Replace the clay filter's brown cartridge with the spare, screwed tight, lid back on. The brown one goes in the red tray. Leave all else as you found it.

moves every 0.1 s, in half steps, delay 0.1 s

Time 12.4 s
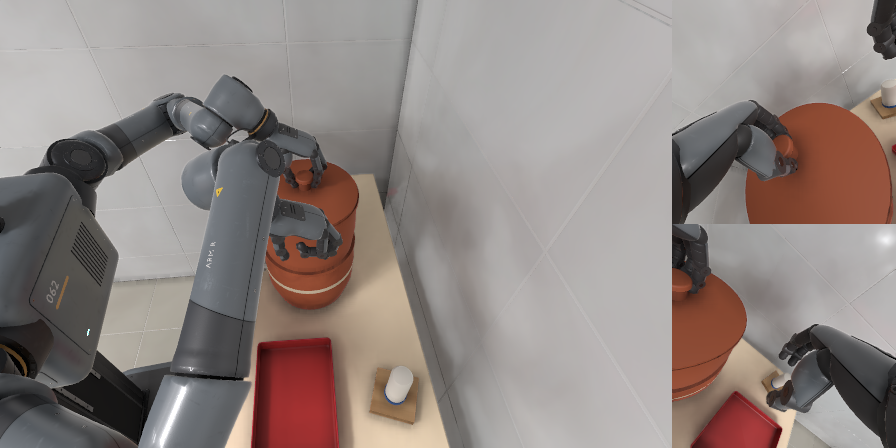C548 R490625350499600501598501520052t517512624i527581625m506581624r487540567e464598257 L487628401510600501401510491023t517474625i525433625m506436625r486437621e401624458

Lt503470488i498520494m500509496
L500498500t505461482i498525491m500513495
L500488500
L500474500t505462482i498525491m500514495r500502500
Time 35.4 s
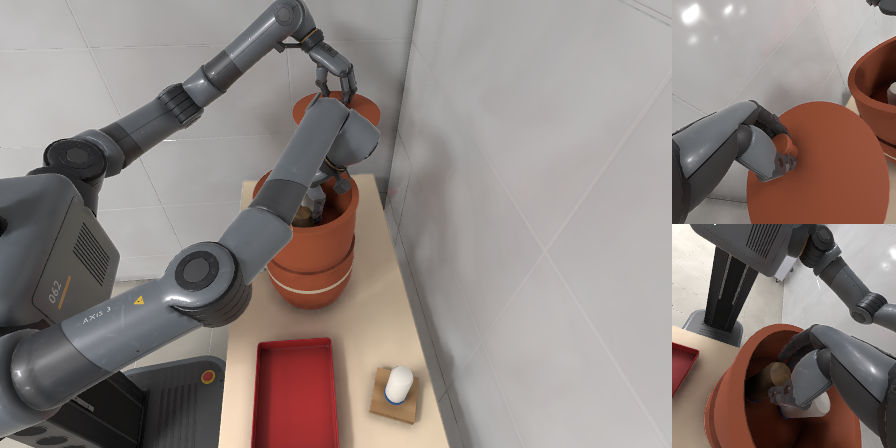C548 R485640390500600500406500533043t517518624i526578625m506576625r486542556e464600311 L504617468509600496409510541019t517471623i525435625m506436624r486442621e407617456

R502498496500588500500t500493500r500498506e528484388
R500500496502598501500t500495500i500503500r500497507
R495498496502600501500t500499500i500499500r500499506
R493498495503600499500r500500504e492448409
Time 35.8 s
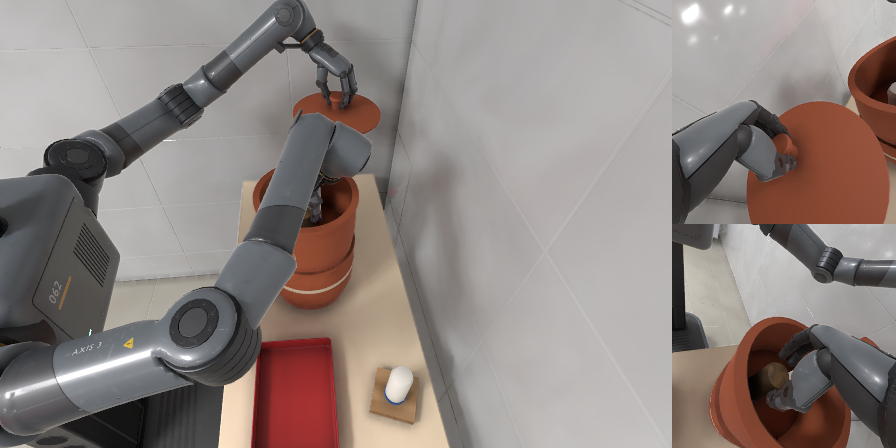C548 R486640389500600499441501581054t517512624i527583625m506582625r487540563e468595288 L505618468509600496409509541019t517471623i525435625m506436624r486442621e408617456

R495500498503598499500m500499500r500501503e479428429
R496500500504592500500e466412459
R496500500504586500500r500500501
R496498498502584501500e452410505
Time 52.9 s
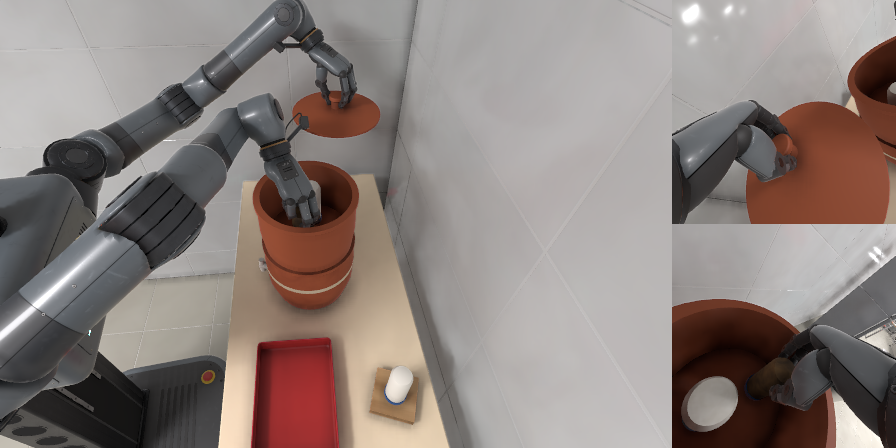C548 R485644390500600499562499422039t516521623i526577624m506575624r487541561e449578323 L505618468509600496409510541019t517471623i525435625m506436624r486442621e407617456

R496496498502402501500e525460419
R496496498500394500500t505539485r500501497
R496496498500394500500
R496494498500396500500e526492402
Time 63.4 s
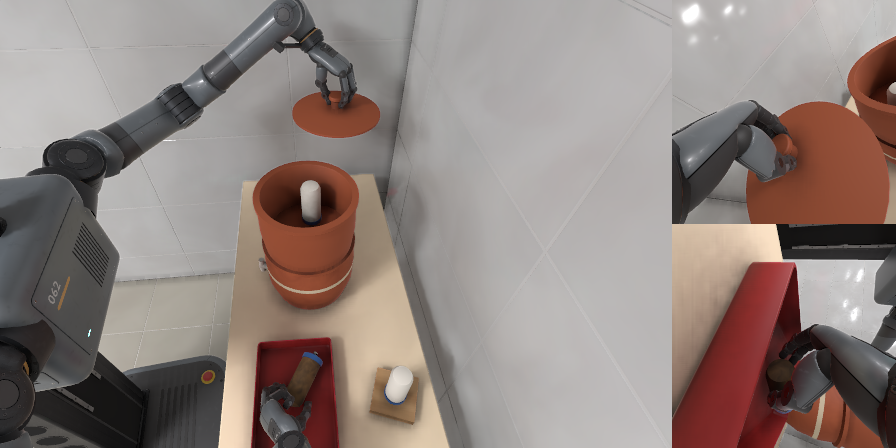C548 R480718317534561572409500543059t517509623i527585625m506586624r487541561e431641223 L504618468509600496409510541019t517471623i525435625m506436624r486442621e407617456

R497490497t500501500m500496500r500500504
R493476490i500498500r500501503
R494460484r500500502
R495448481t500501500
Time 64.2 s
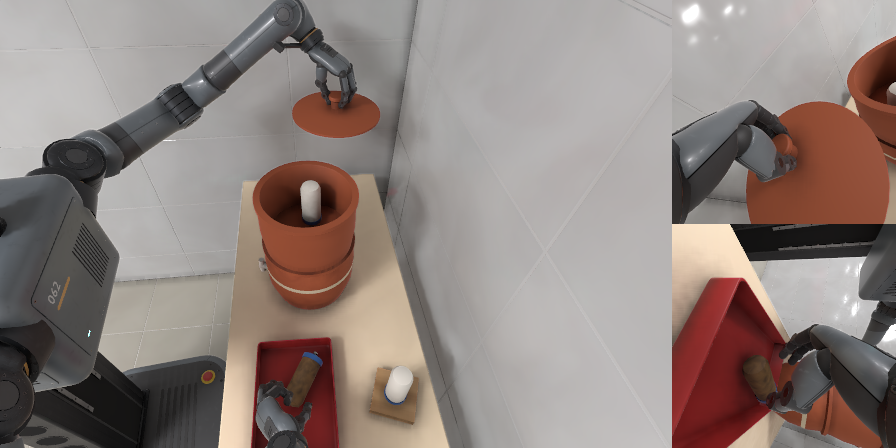C548 R482702313535567566413497549056t517510623i527583625m506583625r487540567e429630219 L504618468509600496409510541019t517471623i525435625m506436624r486442621e407617456

R548436510484524521500
R551440509482524521500
R555444509481524522500
R559452511483524523500
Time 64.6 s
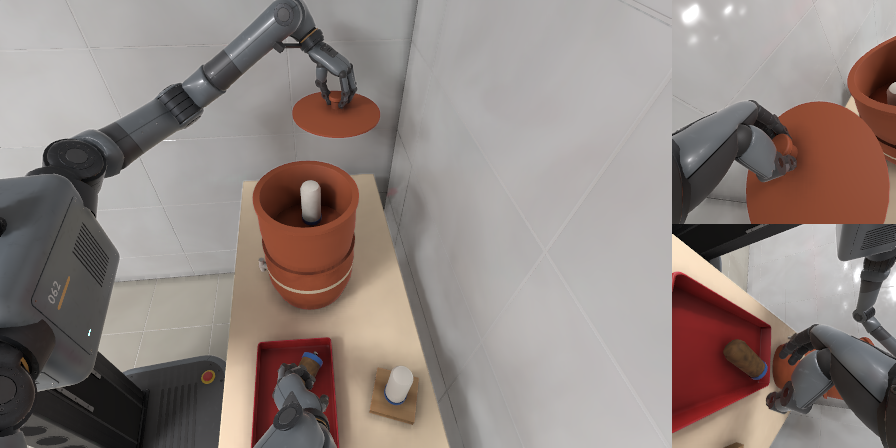C548 R493689314533581549424492565056t517510623i527583625m506583625r487540567e436625222 L504618468509600496409510541019t517471623i525435625m506436624r486442621e407617456

R561460511483524523500e545492531
R563468510482526521500e549490537
R565476511482526521500e550494541
R564484513482524521500
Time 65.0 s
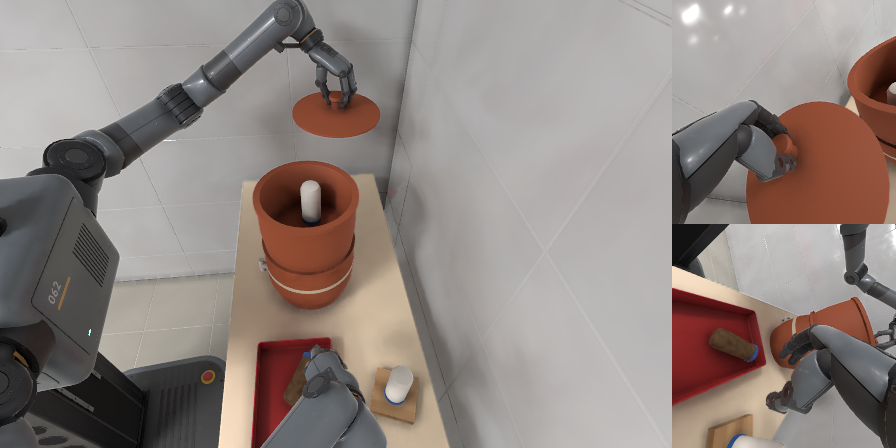C548 R507681316526591532439490579056t517510623i527583625m506583625r487540567e446623230 L504618468509600496409509541019t517471623i525435625m506436624r486442621e407617456

R567492512482524521500
R571496512482526521500
R575502513482526521500 Lt504463483
R579508513482524521500
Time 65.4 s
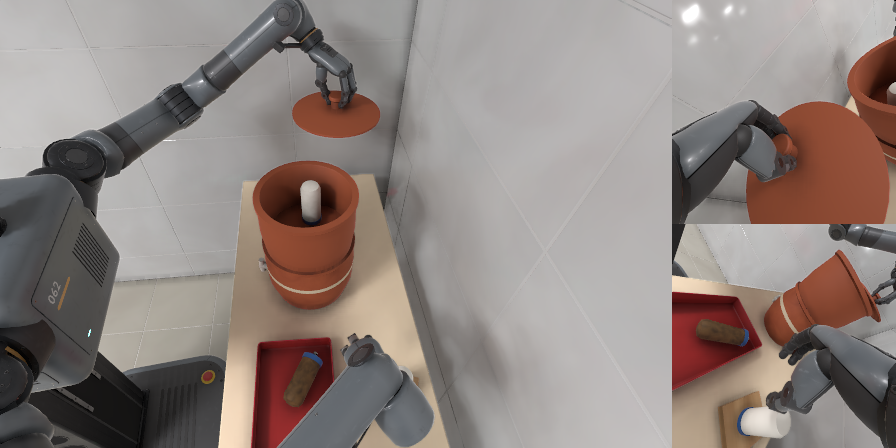C548 R522680319514598515457493590056t517510623i527583625m506583625r487540567e458625244 L504618468509600496409510541019t517471623i525435625m506436624r486442621e407617456

R574510511485522520500
R561510510487518514500
R541508505490512509500
R519504502
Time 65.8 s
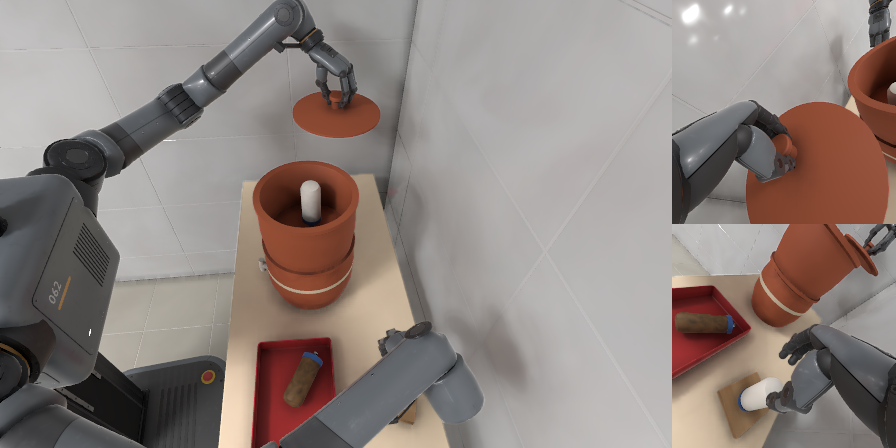C548 R537683321500600501472499596056t517510623i527583625m506583625r487540567e467625264 L505618468509600496409509541019t515471623i525435625m506435624r486442621e407617456

R505502498498502499500
R501500498 Lt507464484
hold
hold
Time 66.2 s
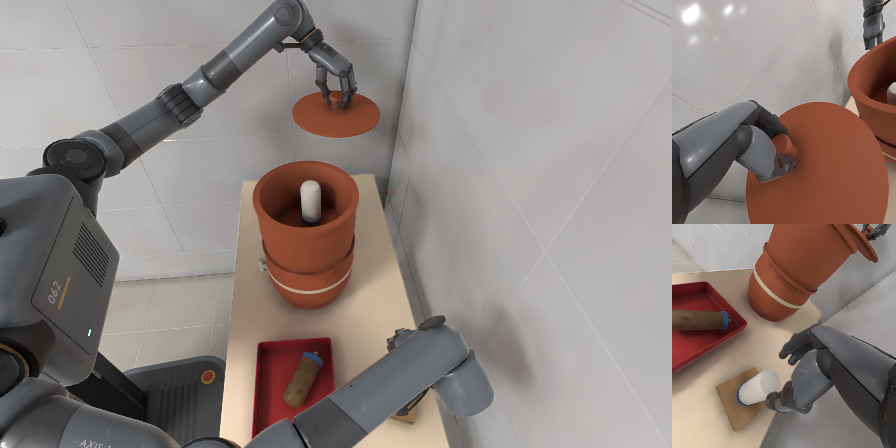C548 R538683321500600500473500596056t517510623i527583625m506583625r487540567e467625265 L504618468509600496409510541019t516471623i525435625m506435624r486442621e407617456

hold
R500508496
R501518492e505502509
R501530494e504506511
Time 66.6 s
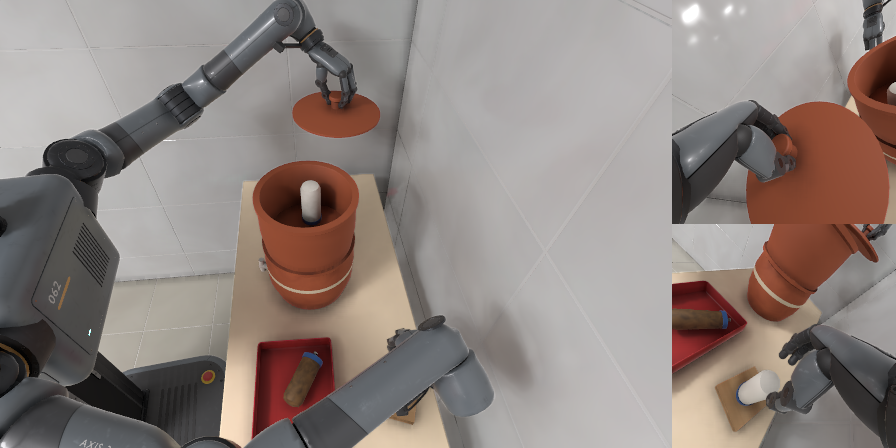C548 R538685320500600500473500596056t517510623i527583625m506583625r487540567e467625266 L504618468509600496409510541019t516471623i525435625m506436624r486442621e407617456

R502538496500500500500
R499540497
R501532498
R498520499
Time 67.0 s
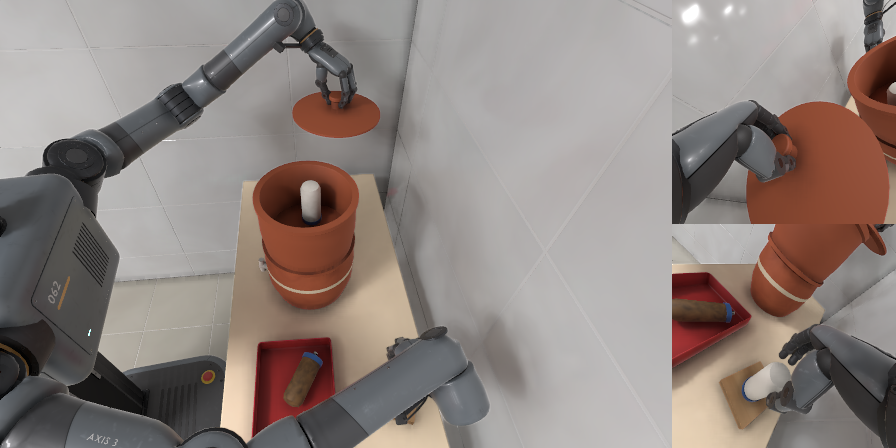C548 R539693320500600500473500596056t517510623i527583625m506583625r487540567e467628269 L505618468509600496409509541019t516471623i525435625m506436624r486442621e407617456

R498508499
hold
R498500499
hold
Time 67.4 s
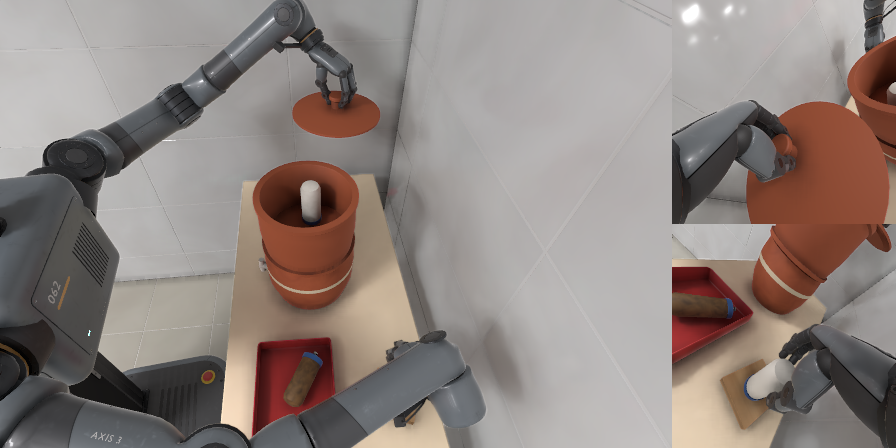C548 R539695320500600500473500596056t517510623i527583625m506583625r487540567e467629269 L504618468509600496409510541019t516471623i525435625m506436624r486442621e407617456

hold
Rt500503500i500498500m500497500
Rt500509500i499492500m500492500
Rt500512500i499489500m500488500
Rt500512500i499488500m500488500
Rt501505499i500497499m500498499
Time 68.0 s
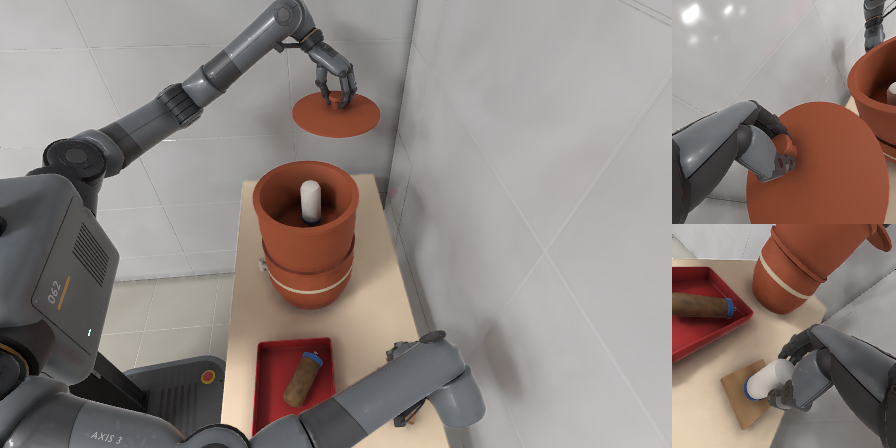C548 R539695320500600500473500596042t516517624i526576625m506575625r487540567e467629269 L504618468509600496409510541019t516471623i525435625m506436624r486442621e407617456

Rt502521496i499491498m500492497r500500498
Rt504537489i499484496m500486494r500500497
Rt504540486i498480495m500482493
R498494499t504541485i498476494m500479493r500500497
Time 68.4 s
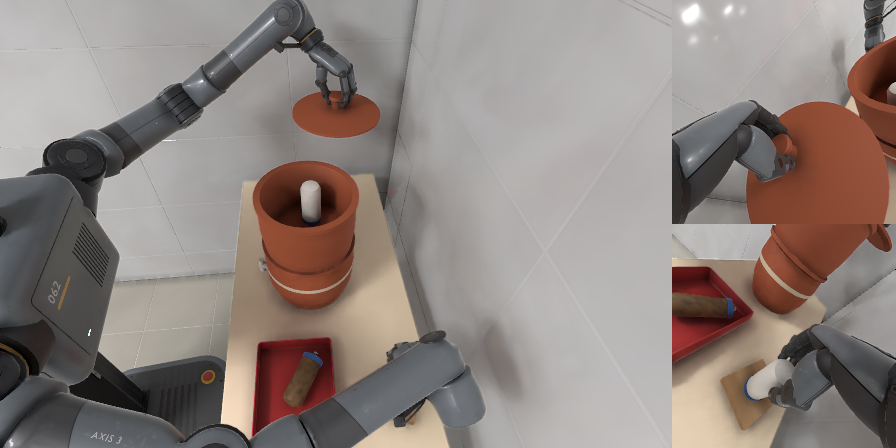C548 R539695320500600500473500596040t517519623i526576625m506575624r487540565e467629269 L505618468509600496409509541019t516471623i525435625m506436624r486442621e407617456

R498482499r500500497
R498466499
R497448501t506541485r500500497
R494434504
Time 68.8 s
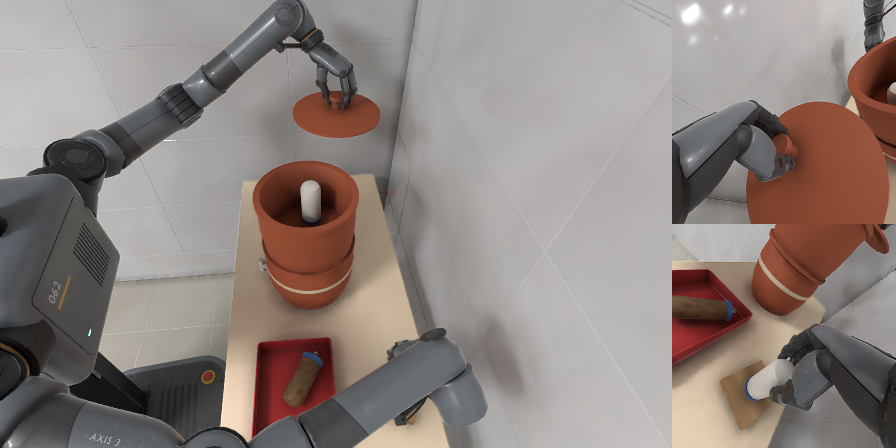C548 R539691320500600500473500596039t515520623i526576625m506575624r487540562e467626267 L505618468509600496409509541019t516471623i525435625m506436624r486442621e407617456

R490416509502498501500e502460481 Lt507463484
R488402512502494501500r500501497
R487396514500494500500
R485394515499496502500
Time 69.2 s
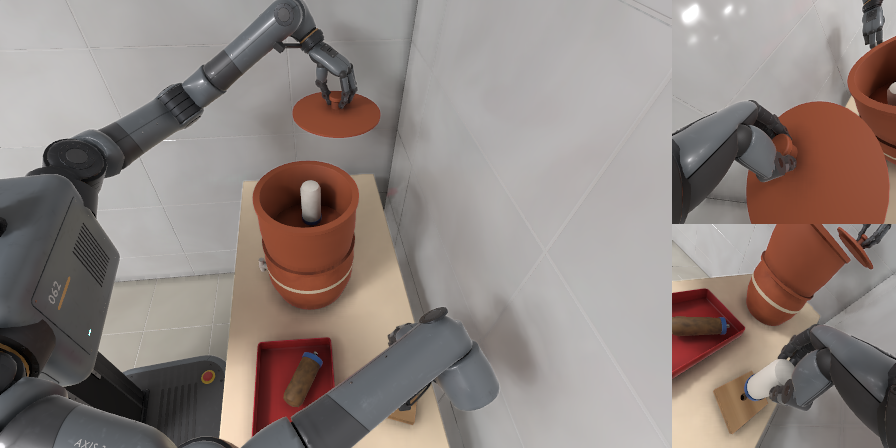C548 R537672323500600501470499596039t516519623i526576625m506575624r487541559e467618264 L505618468509600496409509541019t517471623i525435625m506436624r486442621e407617456

R485392515499496502500
R485390513500494500500r500501499e501452507
R485392513500494500500e502450514
R485394513500496500500e500452515
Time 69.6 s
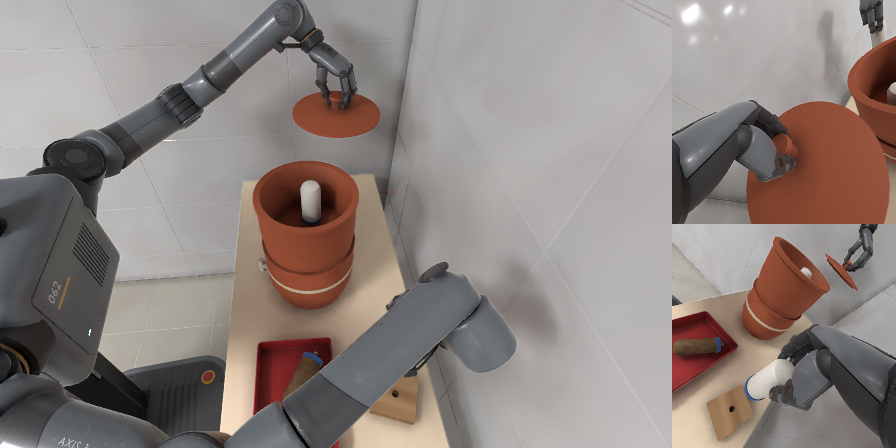C548 R535649326500600500467500594039t516519623i526576625m506575624r487542557e468608265 L505618468509600496409509541019t517471623i525435625m506436624r486442621e407617456

R486392516502496501500e500454524
R486392516500494500500e502452536
R480396520500494500500e498452534
R478396525500494500500e494450539
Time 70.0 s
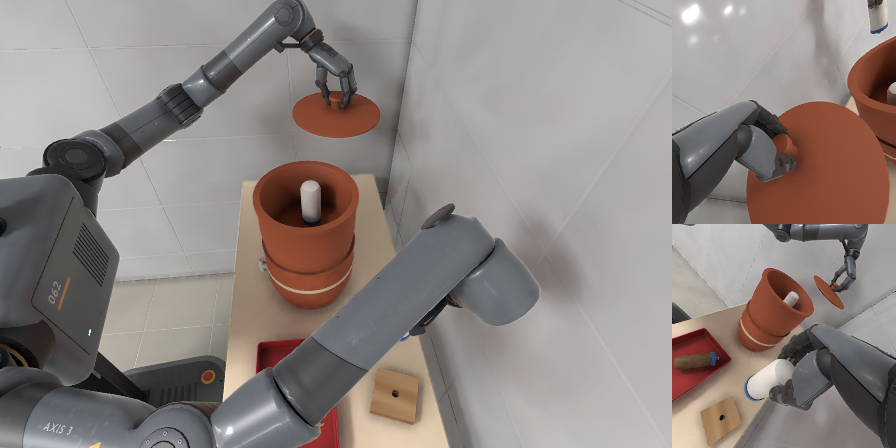C548 R531623330500600500463500593039t516519623i526576625m506575624r487542556e468598271 L505618468509600496409509541019t517471623i525435625m506436624r486442621e407617456

R470402533500494500500e495452541
R463410545500494500500e493456541
R454422556500494500500e491462535
R447436566500494500500e492470529
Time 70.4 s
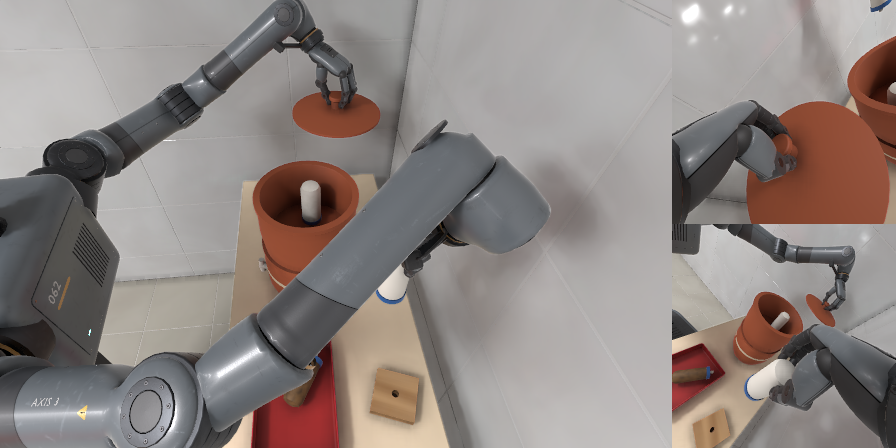C548 R525605338500600500459500591039t516519623i526576625m506575624r487542556e466588279 L505618468509600496409509541019t517471623i525435625m506436624r486442621e407617456

R439452574500494500500e494480524
R437468579500494500500e496490520
R434484580502494501500e499494517
R433492582502494501500
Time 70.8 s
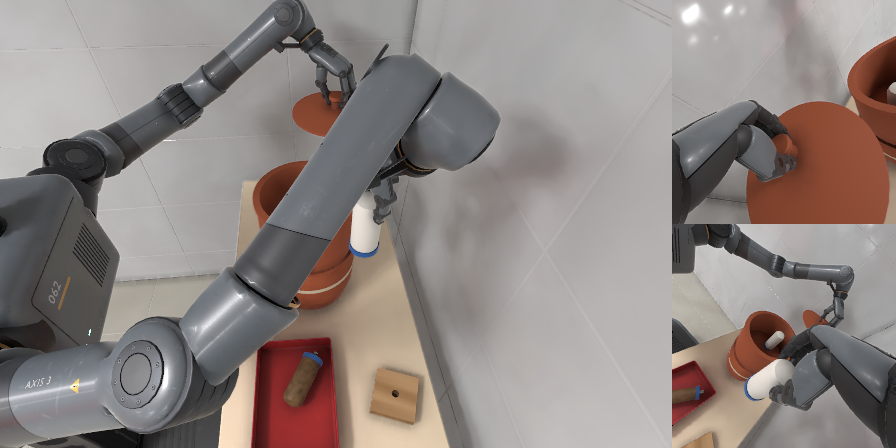C548 R513597355500600500455500589039t516519623i526576625m506575624r487542556e465585284 L504618468509600496409509541019t517471623i525435625m506436624r486442621e407617456

R433496582500494500500
R433498584500494500500
R433500584502496501500t507541484r500501500
R434504580502496501500e494494534
